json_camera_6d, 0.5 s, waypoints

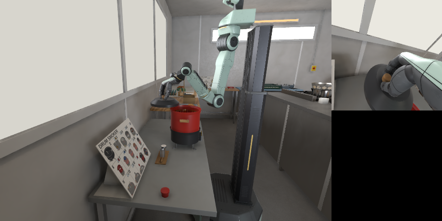R -12 -97 1218, -24 94 25, -60 -35 72, 16, tips 20 39 148, 31 76 150, 8 73 150, -13 52 67. Base. Camera 597, 0 -97 -25
{"arm": {"position": [-0.012, -0.097, 1.218], "rotation": [-0.760, -0.022, -0.649, -0.603, -0.349, 0.718], "gripper": 0.016, "thumb": [0.020, 0.039, 0.148], "index": [0.031, 0.076, 0.150], "middle": [0.008, 0.073, 0.150], "ring": [-0.013, 0.052, 0.067]}, "base": [0.000, 0.000, 0.000]}

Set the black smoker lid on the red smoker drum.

{"arm": {"position": [-0.011, -0.098, 1.218], "rotation": [-0.759, -0.019, -0.650, -0.604, -0.350, 0.716], "gripper": 0.001, "thumb": [0.023, 0.066, 0.137], "index": [0.028, 0.056, 0.143], "middle": [0.007, 0.057, 0.141], "ring": [-0.013, 0.051, 0.068]}, "base": [-0.031, 0.000, 0.000]}
